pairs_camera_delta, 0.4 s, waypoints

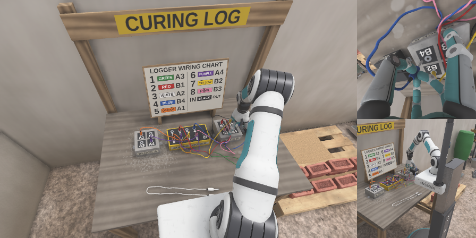R 387 34 1073, 17 58 80, -37 -71 60, 8, tips 0 -13 133, 89 -29 145, 6 8 130, -7 12 133, -89 -29 145. Base. Camera 976, 0 -64 -76

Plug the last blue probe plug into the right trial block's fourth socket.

position x=-15 y=+8 z=+18 grip=-8 thumb thumb_x=+0 thumb_y=+5 thumb_z=-4 index index_x=+0 index_y=+0 index_z=+0 middle middle_x=-3 middle_y=-1 middle_z=-2 ring ring_x=+5 ring_y=-6 ring_z=-6 little little_x=+0 little_y=+0 little_z=+0 | base forward=+0 left=+0 turn_left=+0.0
